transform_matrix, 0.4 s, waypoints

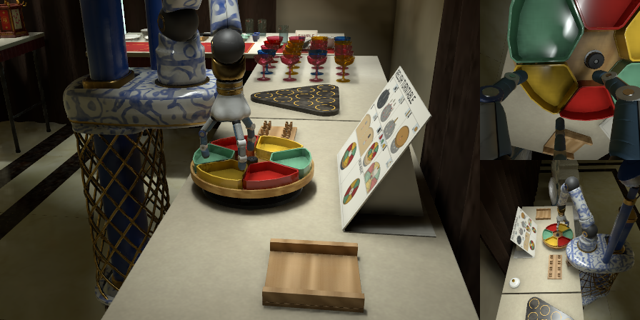R 264 -312 116, 1 -1 -100, 100 -2 2, 113, tips 0 -64 147, 55 32 147, -56 33 147. Base. Camera 481 -1402 574, -17 90 -39, 99 17 -2
matrix: 0.018 1.000 0.015 0.264 1.000 -0.018 -0.011 -0.312 -0.010 0.015 -1.000 0.116; gripper: 0.113; thumb: 0.000 -0.064 0.147; index: 0.055 0.032 0.147; middle: -0.056 0.033 0.147
base: 0.000 0.000 0.000

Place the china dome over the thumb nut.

matrix: 0.025 1.000 0.008 0.325 1.000 -0.025 -0.007 -0.225 -0.006 0.008 -1.000 0.115; gripper: 0.087; thumb: 0.000 -0.055 0.147; index: 0.040 0.023 0.147; middle: -0.042 0.024 0.147
